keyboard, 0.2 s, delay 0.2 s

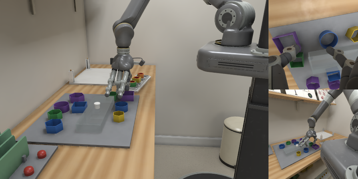R -55 379 1028, -2 100 -5, -31 -5 -95, 71, tips 0 -48 176, 30 125 157, 0 46 178, -30 125 157. Camera 472, 0 35 94, 100 1 0

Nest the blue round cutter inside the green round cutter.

> a2 f8 s16 q4
